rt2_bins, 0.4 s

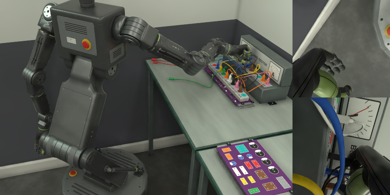R 581 -616 917, -14 -88 -45, 96 -23 16, 0, tips 17 38 107, 20 50 107, 7 45 63, -10 43 56, -22 42 51. L -161 303 439, -69 -32 -65, -40 -59 71, 36, tips 15 -21 124, 21 -72 126, 4 -73 125, -12 -73 122, -27 -75 109. Base. Camera -963 -862 1668, 72 42 -55, 50 -87 -1

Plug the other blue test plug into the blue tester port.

0 128 128 128 127 128 128 223 126 103 140 123 155 139 128 127 136 128 126 135 129 125 134 128 128 128 128 128 128 158 128 128 128 128 128 128 128 128 128 128 128 128 128 128 128 128 128 128
